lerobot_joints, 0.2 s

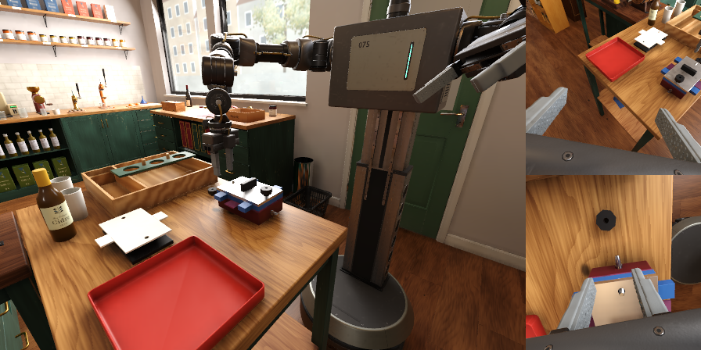R joints 94 33 -111 87 -71 4 48, 570 -294 112, 1 0 -100, -100 -9 -1, 46. L joints 82 61 -57 132 -65 -14 -76, 532 231 360, 63 -50 -59, -72 -66 -22, 110. Torso joints 868. Camera 1011 280 382, -68 -62 -38, -67 74 -2
{"right_j1.pos": 94.5, "right_j2.pos": 33.5, "right_j3.pos": -111.1, "right_j4.pos": 86.9, "right_j5.pos": -71.4, "right_j6.pos": 4.2, "right_j7.pos": 48.2, "right_grip.pos": 41, "left_j1.pos": 81.7, "left_j2.pos": 61.0, "left_j3.pos": -57.0, "left_j4.pos": 132.5, "left_j5.pos": -65.3, "left_j6.pos": -13.9, "left_j7.pos": -76.3, "left_grip.pos": 100, "t1.pos": 868.4}

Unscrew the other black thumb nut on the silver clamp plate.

{"right_j1.pos": 97.8, "right_j2.pos": 28.6, "right_j3.pos": -112.6, "right_j4.pos": 89.4, "right_j5.pos": -71.0, "right_j6.pos": 6.9, "right_j7.pos": 74.3, "right_grip.pos": 41, "left_j1.pos": 81.7, "left_j2.pos": 60.9, "left_j3.pos": -57.0, "left_j4.pos": 132.5, "left_j5.pos": -65.3, "left_j6.pos": -14.1, "left_j7.pos": -76.3, "left_grip.pos": 100, "t1.pos": 869.2}
